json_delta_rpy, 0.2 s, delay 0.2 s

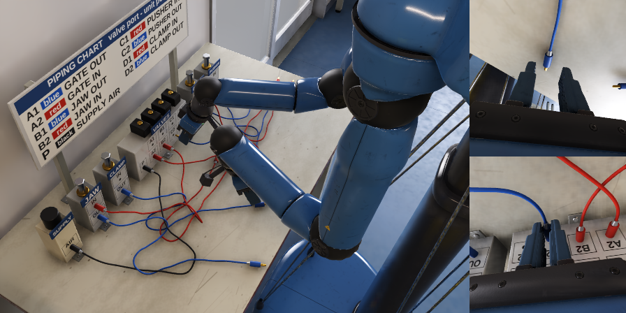R 575 -14 57, 34 0 -94, -1 100 0, 12. L 313 68 63, -27 -21 -94, 61 -80 0, 34. Base. Camera 42 733 1030, 29 -59 -76, -87 -49 4

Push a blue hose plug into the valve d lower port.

{"right": {"grip": 0.08}}
